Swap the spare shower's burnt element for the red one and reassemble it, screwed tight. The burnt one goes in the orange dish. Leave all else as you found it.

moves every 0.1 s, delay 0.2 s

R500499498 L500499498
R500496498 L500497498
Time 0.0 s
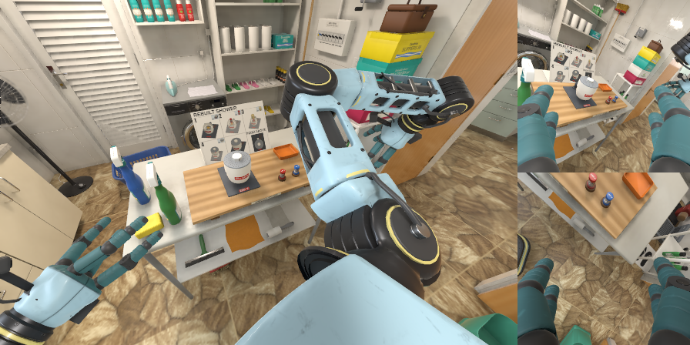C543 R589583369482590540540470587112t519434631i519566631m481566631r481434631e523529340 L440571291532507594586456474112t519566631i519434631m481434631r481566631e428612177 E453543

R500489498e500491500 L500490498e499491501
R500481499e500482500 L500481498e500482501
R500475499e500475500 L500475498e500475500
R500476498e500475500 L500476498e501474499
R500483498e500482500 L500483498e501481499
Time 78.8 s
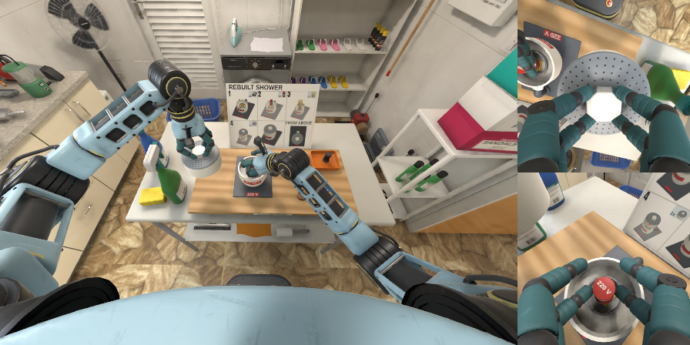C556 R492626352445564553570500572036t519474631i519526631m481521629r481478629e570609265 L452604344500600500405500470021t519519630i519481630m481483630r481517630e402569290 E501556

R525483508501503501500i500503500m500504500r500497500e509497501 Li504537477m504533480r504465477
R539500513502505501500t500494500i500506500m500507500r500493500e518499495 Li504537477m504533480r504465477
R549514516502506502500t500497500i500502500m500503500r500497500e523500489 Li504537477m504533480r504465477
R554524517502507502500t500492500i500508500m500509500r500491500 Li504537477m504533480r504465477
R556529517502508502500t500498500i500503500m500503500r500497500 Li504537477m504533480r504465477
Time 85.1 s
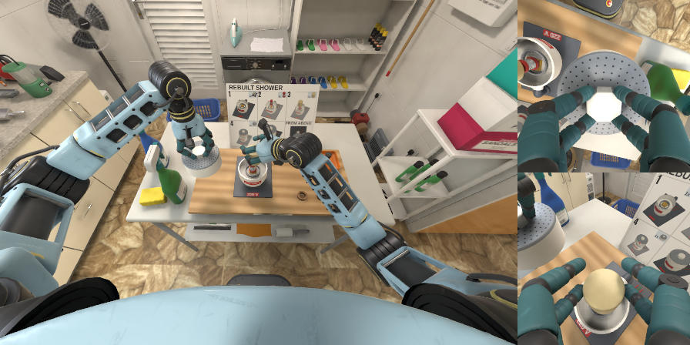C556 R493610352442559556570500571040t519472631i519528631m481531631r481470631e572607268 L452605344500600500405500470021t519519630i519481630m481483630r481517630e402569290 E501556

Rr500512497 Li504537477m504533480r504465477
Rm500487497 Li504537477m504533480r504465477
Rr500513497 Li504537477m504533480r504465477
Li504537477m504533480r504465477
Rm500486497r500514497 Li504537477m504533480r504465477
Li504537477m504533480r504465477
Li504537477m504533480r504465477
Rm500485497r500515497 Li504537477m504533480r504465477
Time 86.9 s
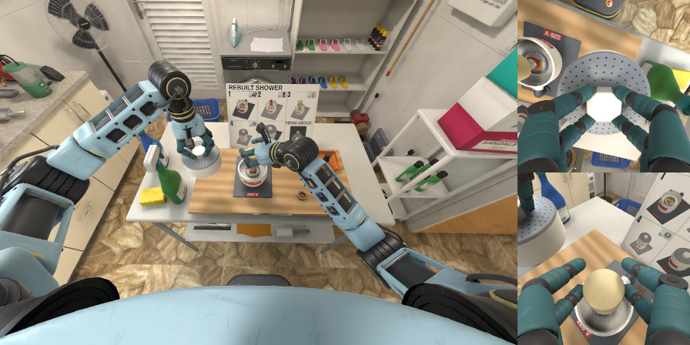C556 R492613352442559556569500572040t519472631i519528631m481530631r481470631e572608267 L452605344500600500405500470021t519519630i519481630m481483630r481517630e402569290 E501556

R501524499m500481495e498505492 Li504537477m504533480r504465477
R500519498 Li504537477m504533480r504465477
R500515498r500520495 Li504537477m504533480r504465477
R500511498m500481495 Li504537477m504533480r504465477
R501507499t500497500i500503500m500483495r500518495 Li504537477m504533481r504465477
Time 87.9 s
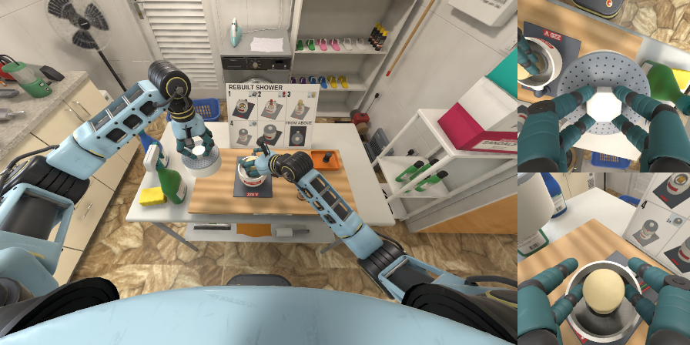C556 R492626352442559556569500572059t519462631i519537631m481531631r481469631e572610263 L452604344500600500405500470021t519519630i519481630m481483630r481517630e402569290 E501556

Rm500501499r500500499 Li504537477m504533481r504465477
Rm500502500r500498500 Li504537477m504533480r504465477
Rm500503500r500497500 Li504537477m504533480r504465477
Rm500505501r500496500 Li504537477m504533480r504465477
Rm500506501r500494501 Li504537477m504533481r504465477
Rm500506501r500494501 Li504537477m504533481r504465477
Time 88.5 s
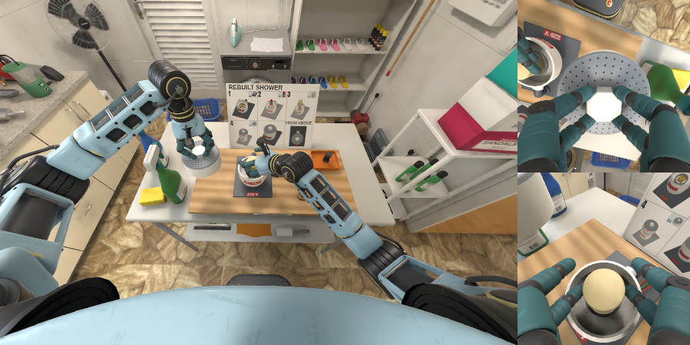C556 R492626352442559556569500572063t519460631i519540631m481533630r481467630e572610263 L452604344500600500405500470021t519519630i519481630m481483630r481517630e402569290 E501556

Li504537477m504533480r504465477
R501496499m500502500 Li504537477m504533480r504465477
R501492499 Li504537477m504533480r504465477
R503483498 Li504537477m504533481r504465477
R505475498 Li504537477m504533481r504465477
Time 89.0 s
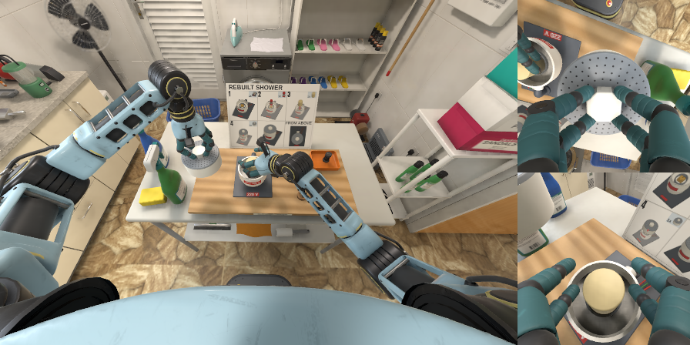C556 R492626352442559556569500572063t519460631i519540631m481540631r481461631e572610263 L452604344500600500405500470021t519519630i519481630m481483630r481517630e402569290 E501556

R516470495500499501500 Li504537477m504533480r504465477
R530471493501498501500 Li504537477m504533480r504465477
R546475490501497501500e536493490 Li504537477m504533480r504465477
R558481488501497501500e543490483 Li504537477m504533481r504465477
R564485486501497501500e547487478 Li504537477m504533481r504465477
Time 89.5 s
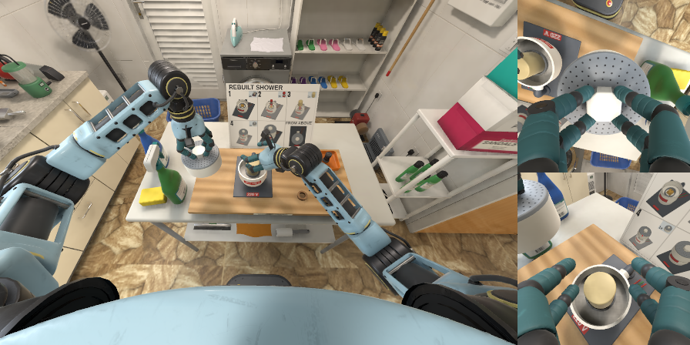C556 R497616351441559556569500573063t519460631i519540631m481540631r481460631e577608264 L452604344500600500405500470021t519519630i519481630m481483630r481517630e402569290 E501556

R566488486501497501500e549483475 Li504537477m504533480r504465477
R566490485501496501500e548479473 Li504537477m504533480r504465477
R566491486501496501500e545476471 Li504537477m504533480r504465477
R566492486501496501500e541474469 Li504537477m504533481r504465477
R566493486501497501500e535474469 Li504537477m504533481r504465477
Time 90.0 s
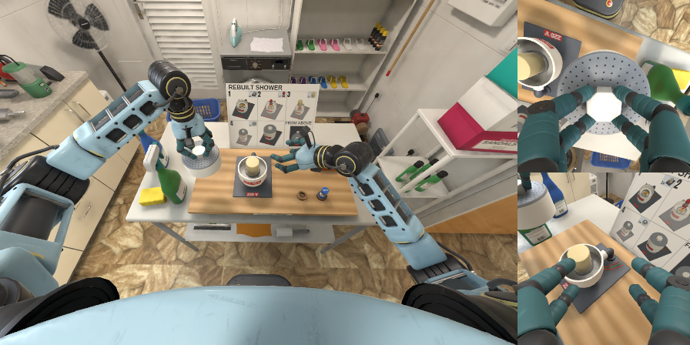C556 R523610346438557554566500576063t519460631i519540631m481540631r481460631e596602255 L452604344500600500405500470021t519519630i519481630m481483630r481517630e401569290 E501556

R565496486501497501500e528477469 Li504537477m504533480r504465477
R563499486501497501500e520481471 Li504537477m504533480r504465477
R552502489 Li504537477m504533480r504465477
R538503492500498500500 Li504537477m504533481r504465477
R522503495 Li504537477m504533481r504465477
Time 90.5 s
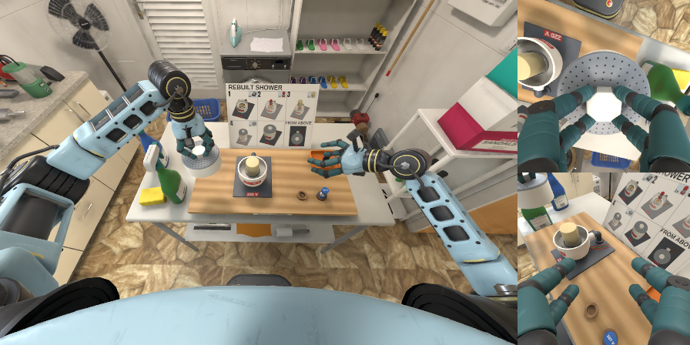C556 R548607341434555552562500578063t519460631i519540631m481540631r481460631e611592241 L452604344500600500405500470021t519519630i519481630m481483630r481517630e401569290 E501556

R511502497 Li504537477m504533480r504465477
Li504537477m504533480r504465477
Li504537477m504533480r504465477
Li504537477m504533481r504465477
Li504537477m504533481r504465477
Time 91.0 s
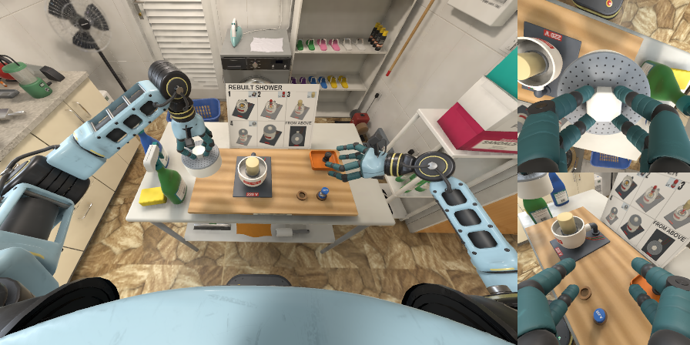C556 R561609338433555550560500580063t519460631i519540631m481540631r481460631e612590236 L452604344500600500405500470021t519519630i519481630m481483630r481517630e401569290 E501556

Li504537477m504533480r504465477
R499499499 Li504537477m504533480r504465477
R498499499 Li504537477m504533480r504465477
Li504537477m504533481r504465477
Li504537477m504533481r504465477
Li504537477m504533481r504465477
Li504537477m504533480r504465477
Li504537477m504533480r504465477
L502499499i504537477m504533480r504465477
L509500500i504537477m504533481r504465477
L520500502i504537477m504533481r504464477
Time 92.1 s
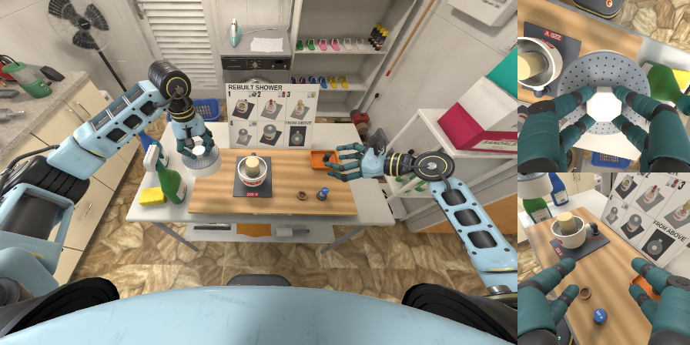C556 R561609338433555550560500580063t519460631i519540631m481540631r481460631e613590236 L452604344500600500405500470021t519519630i519481630m481483630r481517630e401569290 E501556

L536500504i504537477m504533480r504465477
L550499506i504537477m504533480r504465477
L560499507i504537477m504533480r504465477
L565500507i504537477m504533481r504464477
L565502507i504537477m504533481r504464477
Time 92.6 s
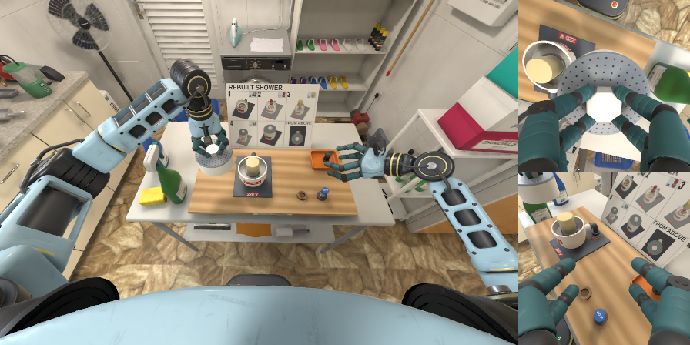C556 R561609338433555550560500580063t519460631i519540631m481540631r481460631e613590236 L465605347500600499405500470021t519519630i519481630m481483630r481517630e409569295 E501556

L560507507i504537477m504533480r504465477
L548516505i504537477m504533480r504465477
L533524503i504537477m504533480r504465477
L517529501i504537477m504533481r504465477
L506529500i504537477m504533481r504465477
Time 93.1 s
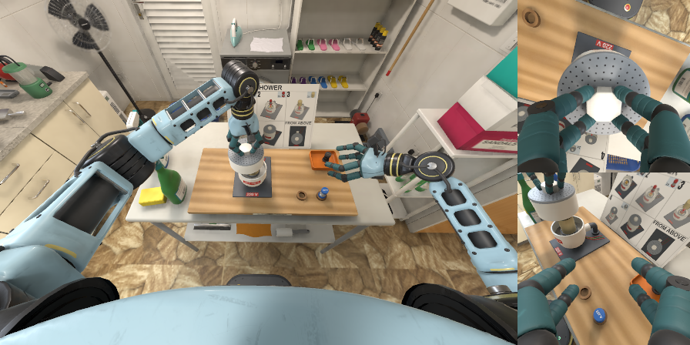C556 R560609338433555550560500580063t519460631i519540631m481540631r481460631e612590236 L490608350499600499405499470021t519519630i519481630m481483630r481517630e430568303 E501556

L500524499i504537477m504533480r504465477
L499518498i504537477m504533480r504465477
L499511498i504537477m504533480r504465477
L499507499500504500500i504537477m504533481r504465477
L499503499500515500500i504537477m504533481r504465477
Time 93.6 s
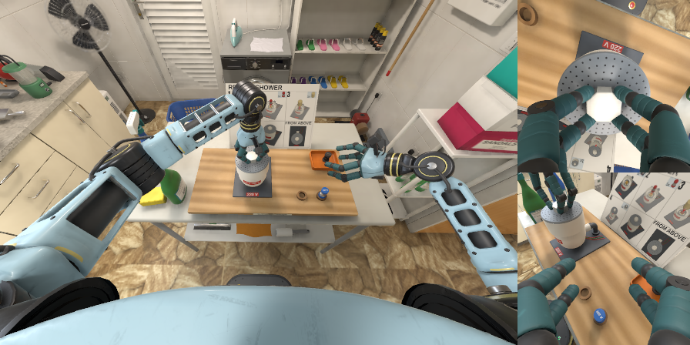C556 R561609338433555550560500580063t519460631i519540631m481540631r481460631e612590236 L493619351500600500405500470021t519519630i519481630m481483630r481517630e434572302 E501556

L499501498500530500500i504537477m504533480r504465477
L500500498500547500500i504537477m504533480r504464477
L500499498500559500500i504537477m504533480r504464477
L500499498500566500500i504537477m504533480r504464477
L499499498500568500500i504537477m504533480r504464477
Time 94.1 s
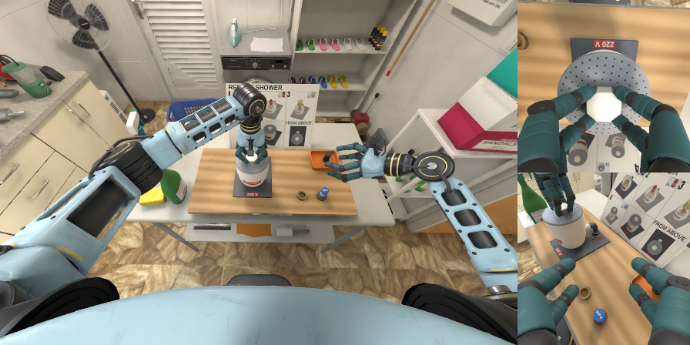C556 R561609338433555550560500580063t519460631i519540631m481540631r481460631e612590236 L493620351500600500400500498021t519519630i519482630m481483630r481517629e434572302 E501556

L499499498500569500500i504537477m504533480r504464477
L499499498500569500500i504537477m504533480r504464477
L499499498500568500500i504537477m504533480r504464477
L499499498500568499500i504537477m504533480r504464477
L499499498500568500500i504537477m504533480r504464477
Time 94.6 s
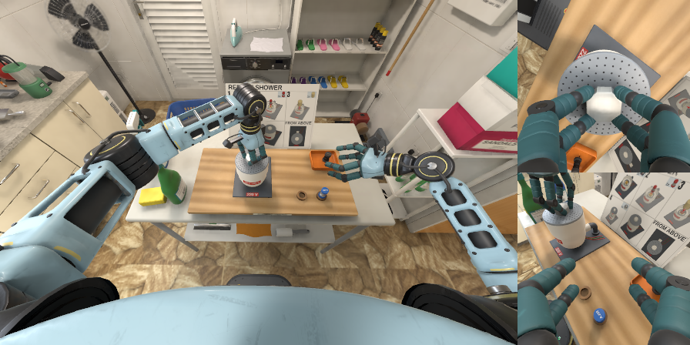C556 R561609338433555550560500580063t519460631i519540631m481540631r481460631e612590236 L493620351499600500453500588021t519519630i519482630m481483630r481517629e433568303 E501556

L499498498500569500500i504537477m504533480r504464477
L499498499500569500500i504537477m504533480r504464477
L499498499500568499500i504537477m504533480r504464477
L499498499500568499500i504537477m504533480r504465477
L499498499501568499500i504537477m504533480r504465477
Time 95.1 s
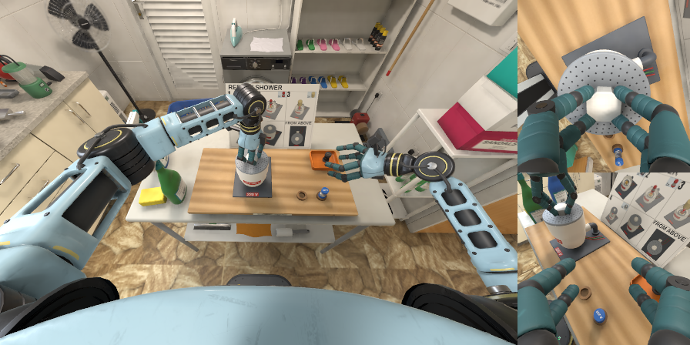C556 R561609338433555550560500580063t519460631i519540631m481540631r481460631e612590236 L493620350500600500551500586021t519519630i519481630m481483630r481517629e432565304 E501556

L500498499501569500500i504537477m504533480r504465477
L500498499500569500500i504537477m504533480r504464477
L500498499500568500500i504537477m504533480r504464477
L500497499500568500500i504537477m504533480r504465477
L500497499500568499500i504537477m504533480r504465477
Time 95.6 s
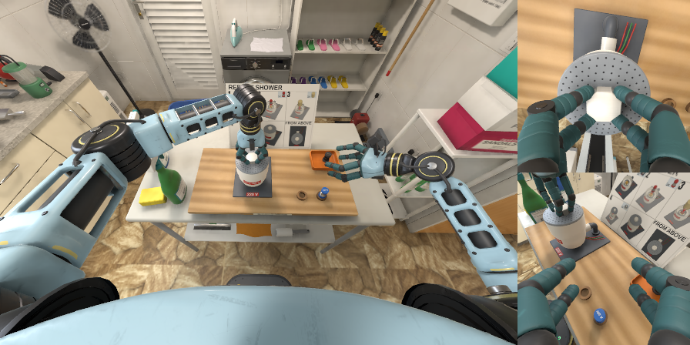C556 R561609338433555550560500580063t519460631i519540631m481540631r481460631e613590236 L493620351500600500600500502021t519519630i519481630m481483630r481517629e431562305 E501556

L500497499500569500500i504537477m504533480r504465477
L500497499500569500500i504537477m504533480r504465477
L500497499500569500500i504537477m504533480r504464477
L501497499500568500500i504537477m504533480r504464477
L501497499500568500500i504537477m504533480r504464477
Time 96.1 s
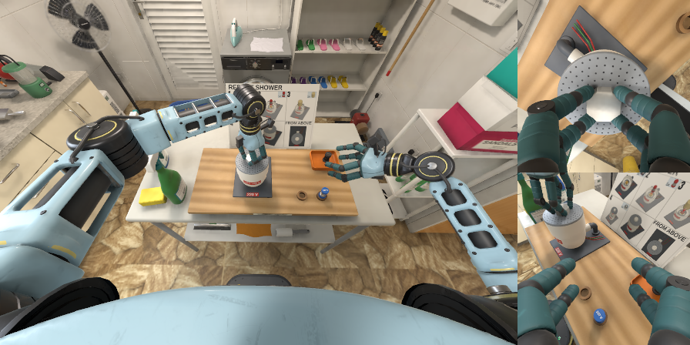C556 R561609338433555550560500580063t519460631i519540631m481540631r481460631e613590236 L493621350500600500554500416021t519519630i519482630m481483630r481517629e431560305 E501556

L501496498500568500500i504537477m504533480r504464477
L501496498500566500500i504537477m504533480r504464477
L501496498500557500500i504537477m504533480r504464477
L501496498500543500500t499485494i502526487m503523489r502475487
L501496498500525500500t500496499i501507498m501506498r501494498
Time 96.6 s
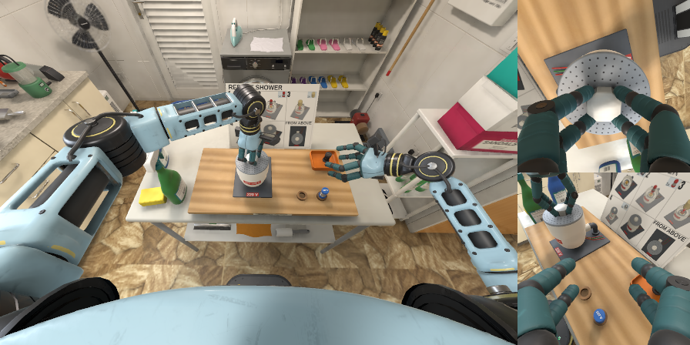C556 R561609338433555550560500580063t519460631i519540631m481540631r481460631e613590236 L493621350500600500458500409021t519519630i519482630m481483630r481517630e431558305 E501556

Lt500502500i500498500m500498500r500501500
Lt500503500i500497500m500497500r500503500
L500497498500501500500t499506500i500494500m500493500r500506500
Lt499508500i500492500m500491500r500508500
Lm500491501r500508501
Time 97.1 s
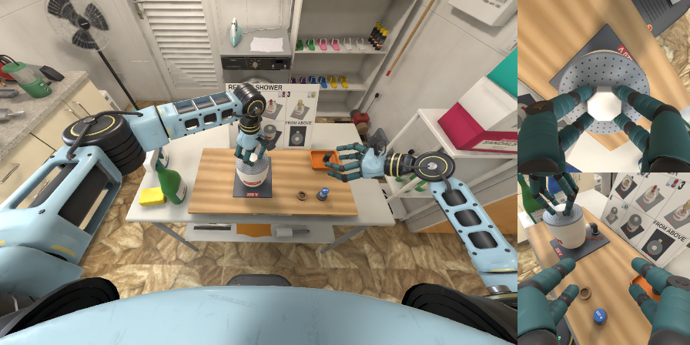C556 R561609338433555550560500580063t519460631i519540631m481540631r481460631e613590236 L493620351500600500433500426026t519521630i519479631m481480630r481521630e431558305 E501556

L499500499t500503501i500496501m500495501r500505501
Lr500502501
hold
hold
hold
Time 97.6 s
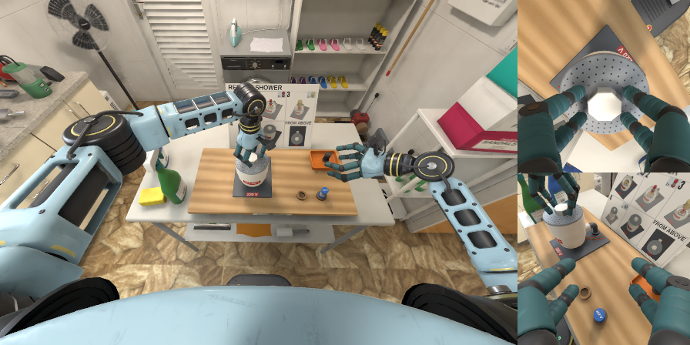C556 R561609338433555550560500580063t519460631i519540631m481540631r481460631e612590236 L493620351500600500433500426041t518529631i519471631m481471631r481529631e431557305 E501556

hold
hold
L497499499
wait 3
L499500499500488500500
L499500499500474500500
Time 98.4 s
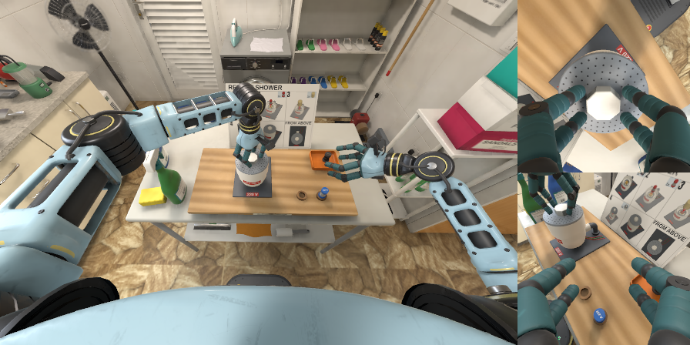C556 R561609338433555550560500580063t519460631i519540631m481540631r481460631e612590236 L493620351500600500433500426041t518529631i519471631m481471631r481529631e431557305 E501556

L499500498500457500500e501506499
L499499498500446500500
L498499498500438500500
L498500499500436500500
L499500499501435500500
